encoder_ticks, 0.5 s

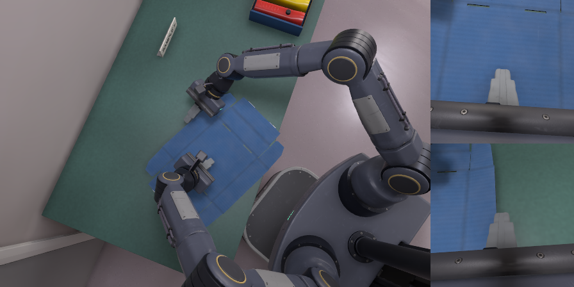R joints -4 61 3 72 41 42 69, 616 32 25, 15 76 -64, 99 -13 8, 0. L joints -1 42 -5 98 25 48 62, 475 98 17, -7 -58 -81, -99 12 0, 0. Torso joints 444. Base. Camera 375 175 972, 13 -14 -98, -77 -64 -1
2002,2738,2081,2870,2509,2528,2834,0,2041,2528,1991,3159,2336,2595,2753,0,444,0,0,2048

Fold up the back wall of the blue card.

1999,2753,2074,2840,2501,2551,2848,0,2041,2536,1990,3159,2335,2587,2753,0,443,0,0,2048
